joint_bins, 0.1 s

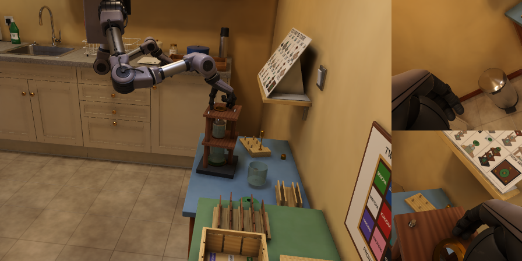R joints 4 50 109 53 -69 2, 494 -453 303, -2 2 -100, 97 22 -1, 68, tips 15 6 125, 24 87 125, 5 91 125, -11 40 65, -27 38 58. L joints -20 3 139 0 -80 0, 346 284 251, 2 5 -100, -100 2 -2, 31, tips 15 -24 125, 23 -70 125, 5 -69 125, -11 -40 66, -27 -37 59. Torso joints 631. Base. Camera 99 -1790 792, 19 89 -40, 98 -19 5

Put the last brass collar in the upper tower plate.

131 127 135 124 120 136 139 128 131 128 128 125 128 128 125 128 128 128 128 128 128 128 128 129 128 128 128 129 82 128 128 128 128 128 128 128 128 128 128 128 128 128 128 128 128 128 128 128
